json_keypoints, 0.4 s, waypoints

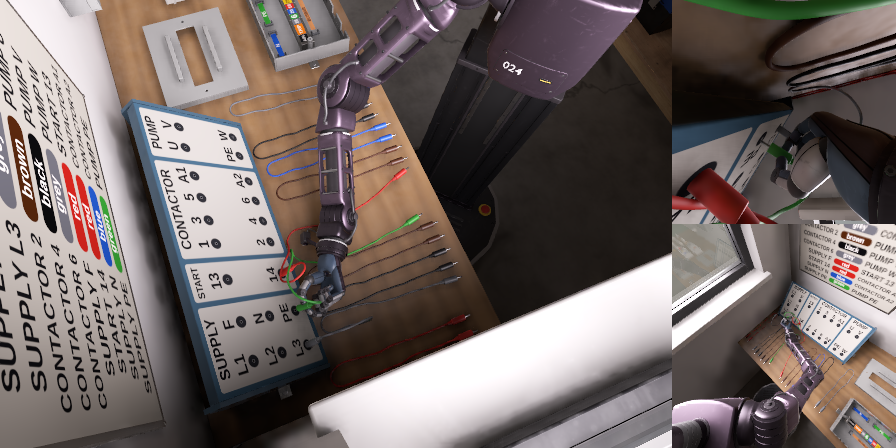R 643 -192 88, 89 -27 36, 42 79 -45, 1, tips 15 30 90, 15 49 92, 5 38 53, -8 36 46, -18 35 42. Base. Camera 760 -109 958, -32 -11 -94, -43 90 4
{"arm": {"points": [536.5, -159.6, 44.7, 639.1, -200.1, 93.1, 647.9, -183.8, 83.7], "thumb": [15.0, 30.1, 89.8], "index": [15.3, 48.6, 91.5], "middle": [5.5, 38.1, 52.5], "ring": [-8.3, 36.2, 46.4], "little": [-18.2, 35.5, 42.2]}, "base": [0.0, 0.0, 0.000]}

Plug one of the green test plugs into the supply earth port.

{"arm": {"points": [534.0, -160.2, 51.9, 639.7, -198.5, 95.1, 647.1, -181.8, 87.1], "thumb": [18.4, 47.9, 78.4], "index": [19.8, 30.9, 79.0], "middle": [5.5, 38.8, 51.8], "ring": [-8.4, 36.4, 46.1], "little": [-17.9, 35.5, 42.2]}, "base": [0.0, -0.1, 0.000]}
